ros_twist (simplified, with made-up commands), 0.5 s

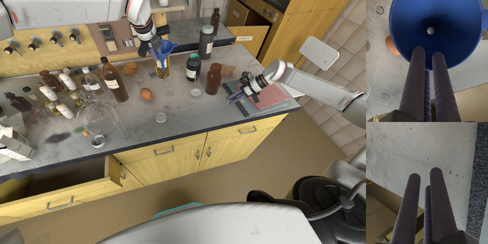R 593 -405 49, 20 62 -76, 71 -63 -32, 19. L 730 -66 276, 39 -20 -90, -6 -98 19, 15. Camera 126 -23 629, 55 -15 -82, -26 -97 0

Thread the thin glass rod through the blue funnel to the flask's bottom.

right_twist: {linear: {x: 0.000, y: 0.001, z: 0.001}, angular: {x: 0.00, y: 0.00, z: 0.00}}
right_gripper: {position: 0.019}
left_twist: {linear: {x: 0.001, y: -0.037, z: -0.100}, angular: {x: 0.05, y: 0.11, z: 0.00}}
left_gripper: {position: 0.010}
